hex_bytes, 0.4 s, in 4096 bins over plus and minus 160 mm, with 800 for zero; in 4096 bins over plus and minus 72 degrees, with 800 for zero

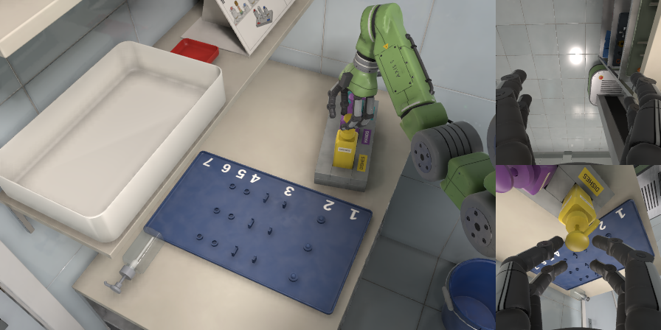R 184 809 808, -23 97 -11, 44 0 -90, 36, tips 19 -26 147, 18 26 147, -18 23 146, -18 -23 146. L -259 830 109, 0 100 0, 51 0 86, 126, tips 18 74 147, 18 -74 147, -18 -74 147, -18 74 147. Base. Camera 1873, -5 77 64, 100 7 0

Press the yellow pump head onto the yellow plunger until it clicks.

7FF7FE7DE800800800B73800800800800800800800800800800800800800800800800800800000800800800800800800800800800800800800800800800
